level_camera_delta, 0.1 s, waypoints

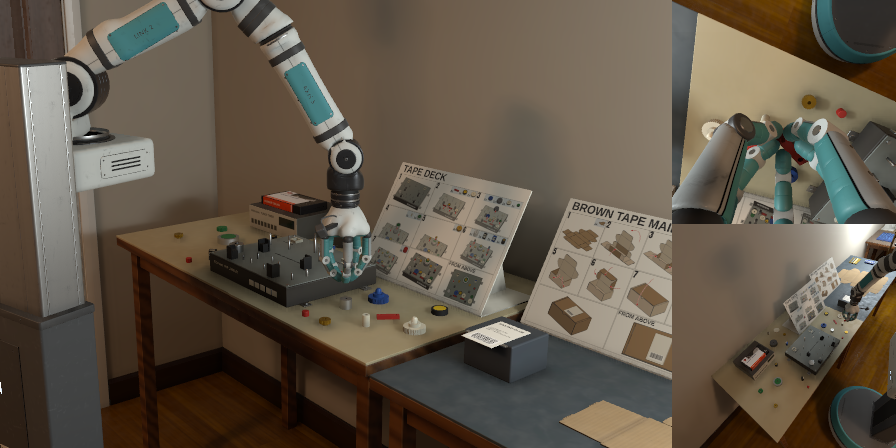R 20 565 1672, 0 100 -1, -12 1 99, 21, tips 0 -16 146, 12 -4 146, 12 15 146, -12 15 146, -12 -4 146. Base. Camera 1484, 0 26 96, 100 0 0

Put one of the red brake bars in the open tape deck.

R471500536500547500485t500504498i493499496m495499498r505498498l507499496
